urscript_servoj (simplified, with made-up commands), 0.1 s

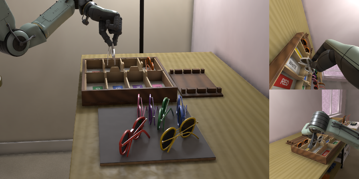R joints -40 16 103 -64 -99 11, 575 135 135, 5 -72 -70, 98 -11 18, 0, tips 20 43 149, 23 60 150, 8 54 76, -14 52 67. Torso joints 601. Base. Camera 426 -1301 467, 15 93 -35, 99 -16 0
servoj([-0.6924, 0.2838, 1.7899, -1.1216, -1.7237, 0.1928])
rq_move(255)
set_thumb([0.020, 0.043, 0.149])
set_index([0.023, 0.060, 0.150])
set_middle([0.008, 0.054, 0.076])
set_ring([-0.014, 0.052, 0.067])
set_torso([0.601])
set_base([0.000, 0.000, 0.0000])

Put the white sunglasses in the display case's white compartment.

servoj([-0.6916, 0.2544, 1.7263, -1.1034, -1.6799, 0.2795])
set_thumb([0.022, 0.055, 0.145])
set_index([0.024, 0.056, 0.148])
set_middle([0.008, 0.053, 0.077])
